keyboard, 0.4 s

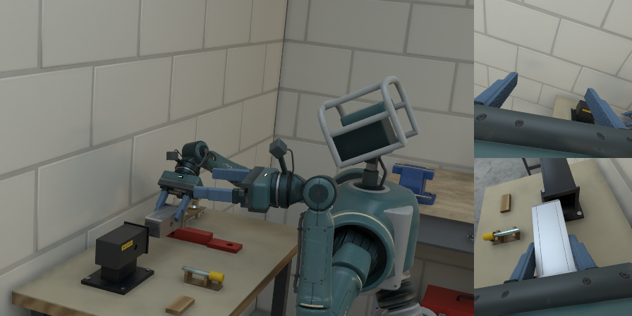R -131 609 1783, -27 67 -69, -93 0 36, 50. L -18 364 1268, -97 7 25, 25 -5 97, 110. Base. Camera 733, 2 24 97, 100 -9 0

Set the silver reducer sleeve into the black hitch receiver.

R> a26 f20 w4 x12
